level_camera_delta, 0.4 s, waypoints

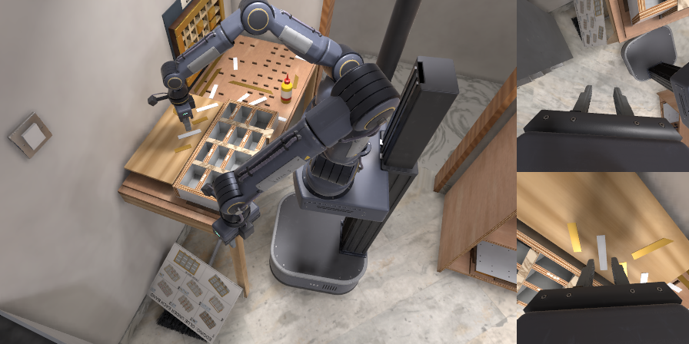R -277 935 853, 0 100 0, -40 0 92, 31. L -62 827 362, 0 100 1, 72 -1 69, 40. Base. Camera 1879, -1 83 56, 100 2 0

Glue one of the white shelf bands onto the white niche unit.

R501545499500501500500 L500500500500500500500 B500500500
